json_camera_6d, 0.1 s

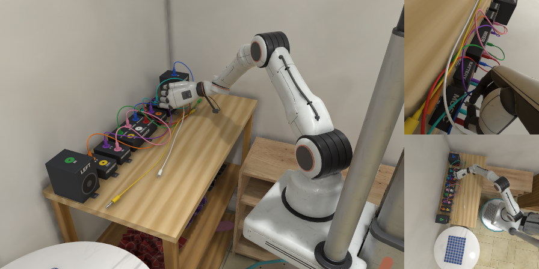R -178 -159 1533, -65 -7 76, -72 37 -58, 0, tips 23 54 155, 26 78 158, 10 64 89, -15 62 79, -32 60 72. Base. Camera 1620, 1 -84 -55
{"arm": {"position": [-0.178, -0.159, 1.533], "rotation": [0.240, 0.925, 0.295, -0.725, 0.373, -0.579], "gripper": 0.000, "thumb": [0.023, 0.054, 0.155], "index": [0.026, 0.078, 0.158], "middle": [0.010, 0.064, 0.089], "ring": [-0.015, 0.062, 0.079], "little": [-0.032, 0.060, 0.072]}, "base": [0.000, 0.000, 0.000]}

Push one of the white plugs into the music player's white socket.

{"arm": {"position": [-0.176, -0.155, 1.534], "rotation": [0.242, 0.925, 0.295, -0.725, 0.374, -0.579], "gripper": 0.000, "thumb": [0.026, 0.069, 0.147], "index": [0.029, 0.062, 0.149], "middle": [0.008, 0.065, 0.088], "ring": [-0.015, 0.062, 0.079], "little": [-0.031, 0.060, 0.072]}, "base": [0.000, 0.000, 0.000]}
